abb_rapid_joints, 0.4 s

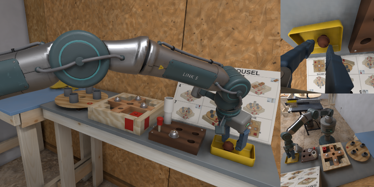R joints 41 67 38 21 52 -28, 733 -507 867, 49 -4 -87, 34 93 15, 38. Torso joints 101. Camera 102 -562 1182, 79 55 -28, 58 -82 4
MoveAbsJ [40.6,67.2,38.0,21.3,52.2,-28.4], vmax, fine, tool0;
g_MoveTo 37.9;
Set_torso [101.2];

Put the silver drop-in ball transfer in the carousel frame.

MoveAbsJ [39.0,57.0,52.0,19.9,47.0,-24.0], vmax, fine, tool0;
g_MoveTo 41.9;
